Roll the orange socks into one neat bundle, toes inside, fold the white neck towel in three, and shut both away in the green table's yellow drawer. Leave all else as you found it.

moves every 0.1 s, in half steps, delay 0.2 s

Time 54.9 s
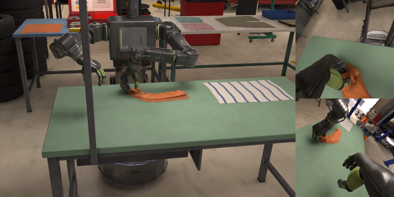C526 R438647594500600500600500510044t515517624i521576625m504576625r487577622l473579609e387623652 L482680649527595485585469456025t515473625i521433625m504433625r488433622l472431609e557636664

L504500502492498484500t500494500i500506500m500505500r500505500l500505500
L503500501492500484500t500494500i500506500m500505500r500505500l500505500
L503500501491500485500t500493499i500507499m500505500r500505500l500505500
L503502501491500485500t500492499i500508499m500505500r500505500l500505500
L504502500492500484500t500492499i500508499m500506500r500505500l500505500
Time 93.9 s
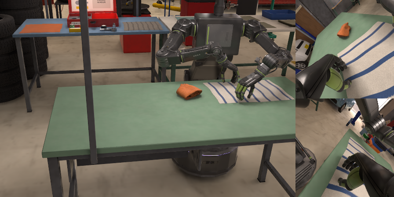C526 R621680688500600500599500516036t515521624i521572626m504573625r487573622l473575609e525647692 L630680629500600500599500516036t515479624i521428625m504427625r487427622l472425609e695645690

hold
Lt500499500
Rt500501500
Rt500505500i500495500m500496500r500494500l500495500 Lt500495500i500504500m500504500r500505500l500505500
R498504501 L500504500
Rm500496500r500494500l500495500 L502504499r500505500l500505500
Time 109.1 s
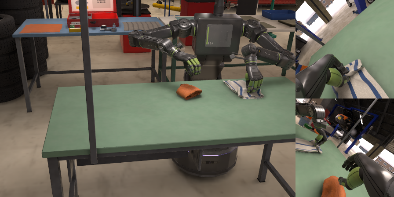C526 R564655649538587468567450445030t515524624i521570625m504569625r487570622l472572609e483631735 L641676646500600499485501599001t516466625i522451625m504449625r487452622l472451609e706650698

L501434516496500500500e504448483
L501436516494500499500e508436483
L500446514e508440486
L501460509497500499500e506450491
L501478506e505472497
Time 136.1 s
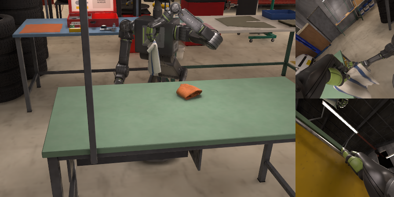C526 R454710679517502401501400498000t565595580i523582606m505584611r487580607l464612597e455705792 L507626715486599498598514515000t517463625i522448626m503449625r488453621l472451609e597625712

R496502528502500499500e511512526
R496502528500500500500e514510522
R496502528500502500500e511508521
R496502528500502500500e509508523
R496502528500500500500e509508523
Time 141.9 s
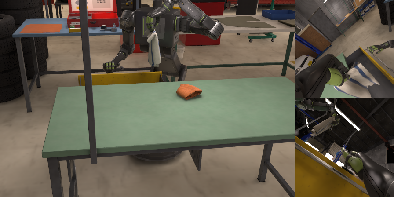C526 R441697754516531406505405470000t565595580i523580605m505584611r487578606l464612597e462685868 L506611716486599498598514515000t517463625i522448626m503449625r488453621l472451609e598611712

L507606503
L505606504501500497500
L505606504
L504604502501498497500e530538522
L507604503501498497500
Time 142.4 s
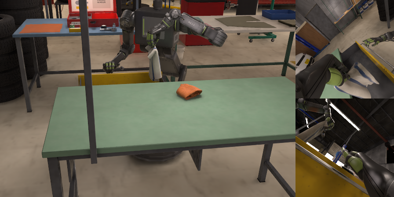C526 R441697754516531406505405470000t565595580i523580605m505584611r487578606l464612597e462685868 L508635717489599498598512515000t517463625i522448626m503449625r488453621l472451609e605624715

L508596502501500497500
L513582502
L515570502
L514566503
L506564501
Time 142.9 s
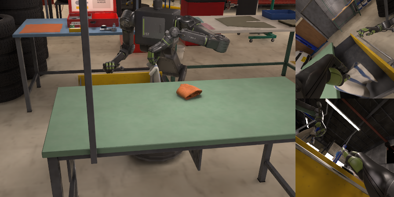C526 R441697754516531406505405470000t565595580i523580605m505584611r487578606l464612597e462685868 L511665718491600499598509516000t517463625i522448626m503449625r488453621l472451609e612634721

L486562497499500506500
L468560494499500510500
L455556492498500513500
L447552491498500513500
L445552492498498513500
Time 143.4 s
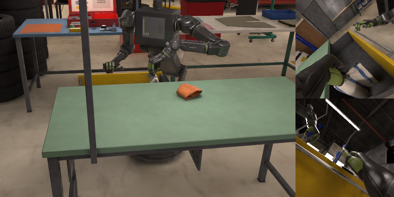C526 R441697754516531406505405470000t565595580i523580605m505584611r487578606l464612597e462685868 L509683718488599498598512516000t517463625i522448626m503449625r488453621l472451609e614642725

L445552492498498513500
L445552492497500511500
L447552491497500511500
L448552492498500513500
L445552492497500514500
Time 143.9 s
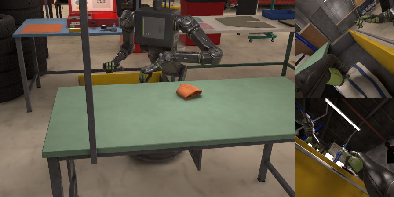C526 R441697754516531406505405470000t565595580i523580605m505584611r487578606l464612597e462685868 L496697715478598497596522516000t517463625i522448626m503449625r488453621l472451609e604655725

L447552491497500514500
L451552493499498510500e459534506
L461552494501498502500
L472550496502500492500
L486546497502500480500
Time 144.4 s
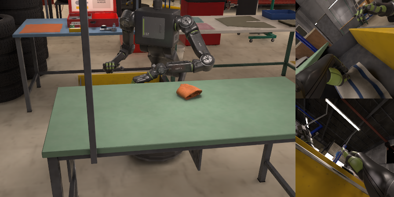C526 R441697754516531406505405470000t565595580i523580605m505584611r487578606l464612597e462685868 L480713713467594495593533515000t517463625i522448626m503449625r488453621l472451609e592666726

L499542498504500472500
L503536501503500467500
L503528501503500467500
L503518501505500474500
L503512501503500482500
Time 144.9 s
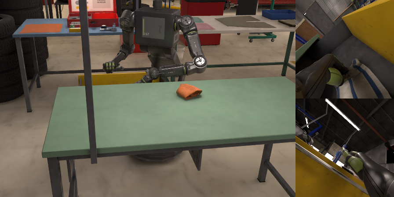C526 R441697754516531406505405470000t565595580i523580605m505584611r487578606l464612597e462685868 L477725712486599498598515516000t517463625i522448626m503449625r488453621l472451609e581668724

L502506499501500490500
hold
hold
L490506499t504461480i496523489m502510495r500499501
L479510497t501477490i498508496m501497499r498488503l496490503
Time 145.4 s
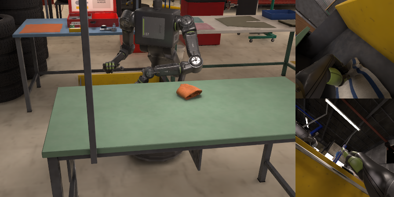C526 R441697754516531406505405470000t565595580i523580605m505584611r487578606l464612597e462685868 L478728712500600500599500516000t517463625i522448626m503449625r488453621l472451609e576667722

L469508496t499511501i500476503m500479502r498467504l496470503
L466502495t498537500i500461501m500461501r498459501l498459499
L469500496t499545499i499459498m500464500r500464498l503468496
L476502496t499536498i498467495m501478499r502480497l503482495
L483500496t500518497i498478493m500485498r502490497l503491497
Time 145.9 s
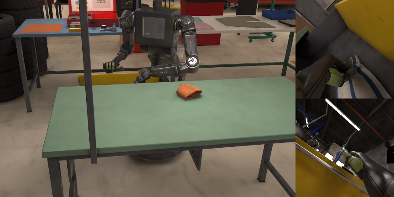C526 R441697754516531406505405470000t565595580i523580605m505584611r487578606l464612597e462685868 L472729711500600500599500516026t516471626i522431629m503430627r485425625l467424613e569667722

L491496496t501503499i500494498m500489498l501492497
L496488500t500498500i501503501m500490498
R500498500 L498476501i501507503m500498500
L502466499m500503501
L503458498m500505501
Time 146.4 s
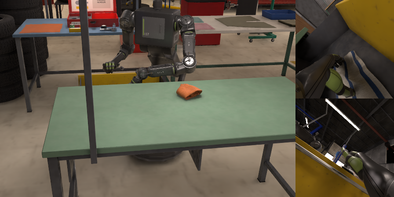C526 R441697754516531406505405470000t565595580i523580605m505584611r487578606l464612597e462685868 L468729711500600500599500516090t516505624i521399624m504400624r487403621l472404606e565667722

L509440499
L515422502e521466477
L525410503
L534406505
L538402505
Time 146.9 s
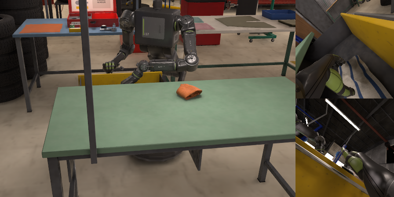C526 R441697754516531406505405470000t565595580i523580605m505584611r487578606l464612597e462685868 L470715711500600500599500516085t515503624i521404626m504403625r487403621l472403606e569662718

L539404506
L541402505
L540404504
L544406499
L549412488e538446488
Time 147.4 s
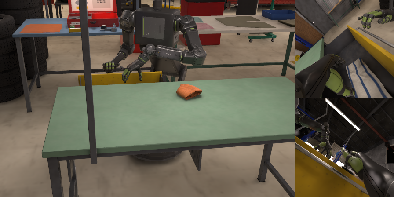C526 R441697754516531406505405470000t565595580i523580605m505584611r487578606l464612597e462685868 L479689713500600500599500517085t515503624i521404626m504404625r487403621l472403606e578651713

L555426468499498498500
L563442449499494498500
L565462434502490499500
L564478425502490499500
L563484419500490500500
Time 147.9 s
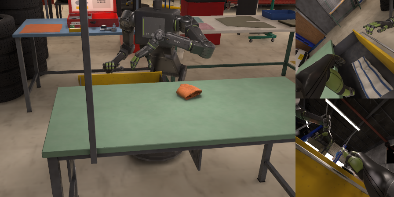C526 R441697754516531406505405470000t565595580i523580605m505584611r487578606l464612597e462685868 L494667707500600499598500519085t515503624i521404626m504404625r487403621l472403606e590639711

L563484419500490500500
L564486418502490499500
L563486419500490500500
L563486419499490498500
L563486419499490498500
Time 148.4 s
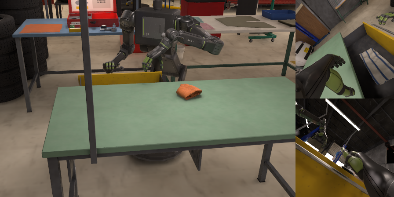C526 R441697754516531406505405470000t565595580i523580605m505584611r487578606l464612597e462685868 L511662686500600500596500528085t515503624i521404626m504404625r487403621l472403606e602635715

L563486419500490500500e512486504
L564488420500490500500e508486502
L567492423500492500500e506488501
L571496428499492498500
L574504433
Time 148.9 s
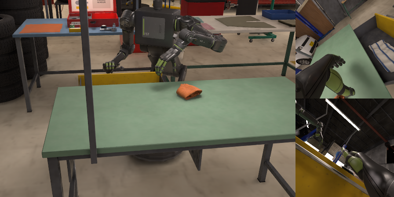C526 R441697754516531406505405469000t565595580i523580605m505584611r487578606l464612597e462685868 L529659664500600500593500537085t515503624i521404626m504404625r487403621l472403606e606632717

L574512437
L561512450500500500500
L543508466
L521504485
hold
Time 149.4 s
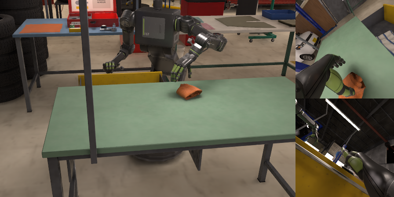C526 R441697754516531406505405469000t565595580i523580605m505584611r487578606l464612597e462684868 L548660647500600500591500541085t515503624i521404626m504404625r487403621l472403606e606630716

L498498501
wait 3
L500498500
L499496498
hold
hold
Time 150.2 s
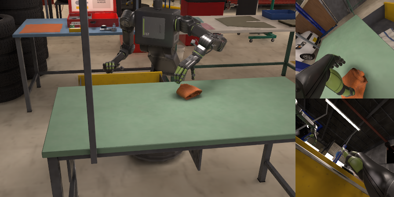C526 R441697754516531406505405469000t565595580i523580605m505584611r487578606l464612597e462684868 L552661644500600500591500541085t515503624i521404626m504404625r487403621l472403606e605630716

hold
L503510501t500509499i500493499m500490500r500491500l500493496
L508524502
L515540502r500492500
L518550503i500496500
L515552502
